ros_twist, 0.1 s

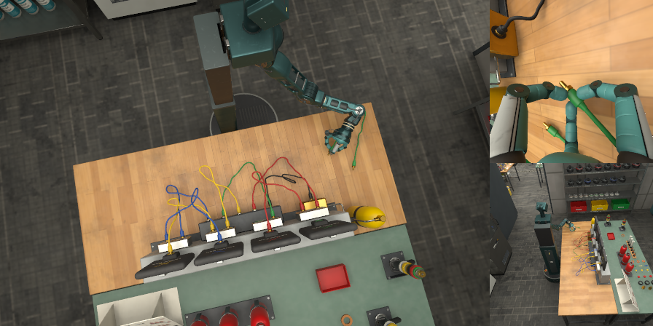R 386 -398 49, -39 -45 -80, 52 61 -60, 18, tips 0 -16 134, 16 9 135, -15 9 135. Base. Camera -122 -563 1482, 3 14 -99, 98 -22 0

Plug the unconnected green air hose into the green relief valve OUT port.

twist: {linear: {x: -0.027, y: 0.015, z: 0.025}, angular: {x: -0.08, y: 0.06, z: 0.00}}
gripper: {position: 0.003}
thumb: {thumb_x: 0.000, thumb_y: 0.016, thumb_z: -0.007}
index: {index_x: -0.020, index_y: -0.010, index_z: -0.015}
middle: {middle_x: 0.020, middle_y: -0.010, middle_z: -0.007}
cmd_vel: {linear: {x: 0.000, y: 0.000}, angular: {z: 0.00}}
